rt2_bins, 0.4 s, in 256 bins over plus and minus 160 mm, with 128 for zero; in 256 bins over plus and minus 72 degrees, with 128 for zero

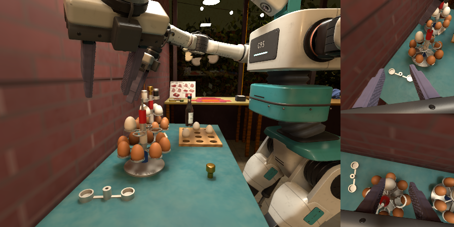R 626 44 259, 40 -3 -91, -7 -100 0, 56. L 608 348 316, 38 -60 -71, -84 -54 0, 59. Base. Camera 483 698 339, 1 -98 -21, -100 0 -1

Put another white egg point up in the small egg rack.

0 93 70 119 129 132 116 143 128 128 128 128 128 128 137 128 128 128
